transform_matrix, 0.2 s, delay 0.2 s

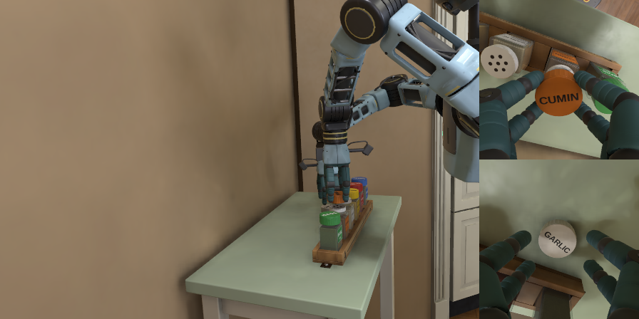R 443 -279 51, 0 0 -100, 32 -95 0, 55, tips 19 -36 131, 19 36 131, -19 36 131, -19 -35 130. L 377 10 140, 0 0 -100, -23 97 0, 28, tips 19 22 131, 19 -23 131, -19 -23 131, -19 23 131. Base. Camera 242 1046 420, 35 -92 -17, -94 -34 -7
right matrix: 0.947 0.321 0.002 0.443 0.321 -0.947 0.000 -0.279 0.002 0.000 -1.000 0.051; gripper: 0.055; thumb: 0.019 -0.036 0.131; index: 0.019 0.036 0.131; middle: -0.019 0.036 0.131; ring: -0.019 -0.035 0.130
left matrix: -0.974 -0.228 0.003 0.377 -0.228 0.974 0.000 0.010 -0.003 0.000 -1.000 0.140; gripper: 0.028; thumb: 0.019 0.022 0.131; index: 0.019 -0.023 0.131; middle: -0.019 -0.023 0.131; ring: -0.019 0.023 0.131
base: 0.000 0.000 0.000

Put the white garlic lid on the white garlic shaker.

right matrix: 0.947 0.321 0.002 0.443 0.321 -0.947 0.000 -0.276 0.002 0.001 -1.000 0.051; ring: -0.019 -0.036 0.130
left matrix: -0.974 -0.227 0.003 0.377 -0.227 0.974 0.000 0.012 -0.003 0.000 -1.000 0.140; gripper: 0.014; thumb: 0.018 0.009 0.127; index: 0.020 0.000 0.122; middle: -0.018 0.000 0.122; ring: -0.018 0.000 0.122
